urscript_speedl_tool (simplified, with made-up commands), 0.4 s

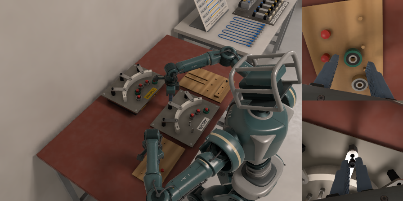R 73 1149 1073, 0 100 0, 6 0 100, 12. L -27 1196 701, 0 100 0, -58 0 82, 49. Base. Camera 1239, -2 74 68, 100 3 0

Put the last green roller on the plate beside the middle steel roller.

right: speedl(in_tool([0.000, -0.001, 0.009, 0.00, 0.00, 0.00]), a=5)
right: rq_move(255)
left: speedl(in_tool([0.000, 0.001, 0.009, 0.00, 0.00, 0.00]), a=5)
left: rq_move(141)
set_base([0.000, 0.000, 0.000])
